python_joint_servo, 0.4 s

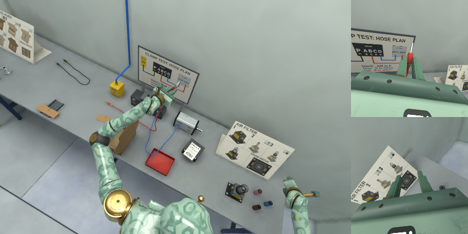R joints 78 79 -60 106 -152 79 51, 559 -510 1175, 74 -29 -60, -55 -78 -30, 42. L joints 86 55 -52 98 -145 58 15, 659 296 1338, 96 -22 -19, -23 -97 -4, 13. Torso joints 368. Base. Camera 13 121 2064, 55 10 -83, 42 -89 17
right.servo_j([1.362, 1.384, -1.053, 1.843, -2.646, 1.372, 0.883])
right.gripper.move(0.042)
left.servo_j([1.503, 0.958, -0.911, 1.719, -2.528, 1.015, 0.254])
left.gripper.move(0.013)
torso.move(0.368)
base.move(0.000, 0.000, 0.000)

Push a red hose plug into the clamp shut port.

right.servo_j([1.362, 1.383, -1.053, 1.842, -2.646, 1.372, 0.882])
left.servo_j([1.471, 0.934, -0.910, 1.659, -2.430, 0.946, 0.187])
left.gripper.move(0.000)
